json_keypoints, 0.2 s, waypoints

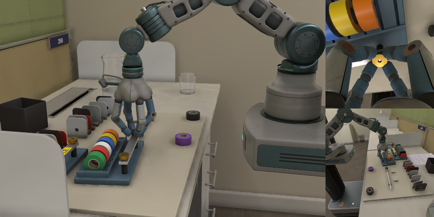R 492 -15 84, 0 0 -100, -78 -63 0, 21, tips 0 -20 156, 20 0 156, 0 20 157, -20 0 156. Base. Camera 138 1038 480, 24 -93 -29, -97 -24 -1
{"arm": {"points": [492.0, -14.9, 204.4, 507.7, -1.9, 84.4, 476.1, -27.6, 84.4], "thumb": [0.0, -19.9, 156.3], "index": [19.9, 0.0, 156.1], "middle": [0.0, 19.8, 156.7], "ring": [-20.0, 0.0, 156.4]}, "base": [0.0, 0.0, 0.000]}

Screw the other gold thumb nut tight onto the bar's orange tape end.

{"arm": {"points": [491.9, -14.9, 204.3, 502.5, -7.0, 84.3, 481.2, -22.5, 84.3], "thumb": [0.0, -10.4, 152.3], "index": [6.7, 0.0, 149.9], "middle": [0.0, 4.8, 149.5], "ring": [-5.8, 0.0, 149.6]}}
